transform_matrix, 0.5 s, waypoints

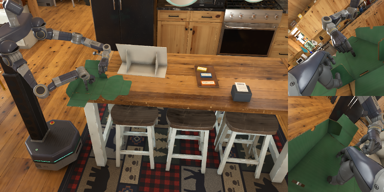R 505 -28 16, 0 1 -100, 1 100 1, 48, tips 17 3 124, 15 90 125, 6 43 72, -10 40 64, -21 40 58. L 586 83 53, 0 -42 -91, 1 91 -42, 18, tips 17 -23 107, 17 -70 108, 6 -44 74, -10 -40 66, -22 -39 60. Base. Camera 1146 -1553 1170, -10 78 -62, 99 11 -2
right matrix: -1.000 0.006 0.004 0.505 0.006 1.000 0.008 -0.028 -0.004 0.008 -1.000 0.016; gripper: 0.048; thumb: 0.017 0.003 0.124; index: 0.015 0.090 0.125; middle: 0.006 0.043 0.072; ring: -0.010 0.040 0.064; little: -0.021 0.040 0.058
left matrix: -1.000 0.009 0.000 0.586 0.008 0.907 -0.420 0.083 -0.004 -0.420 -0.907 0.053; gripper: 0.018; thumb: 0.017 -0.023 0.107; index: 0.017 -0.070 0.108; middle: 0.006 -0.044 0.074; ring: -0.010 -0.040 0.066; little: -0.022 -0.039 0.060
base: 0.000 0.000 0.000

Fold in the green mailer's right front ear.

right matrix: -1.000 0.015 0.000 0.505 0.015 1.000 0.003 -0.030 0.000 0.003 -1.000 -0.002; thumb: 0.015 0.005 0.124; index: 0.015 0.090 0.126; ring: -0.010 0.041 0.064; little: -0.021 0.040 0.057
left matrix: -0.987 -0.155 0.032 0.563 -0.158 0.965 -0.209 0.110 0.001 -0.211 -0.977 0.104; gripper: 0.019; thumb: 0.017 -0.024 0.107; little: -0.021 -0.039 0.060
base: -0.001 0.000 0.000
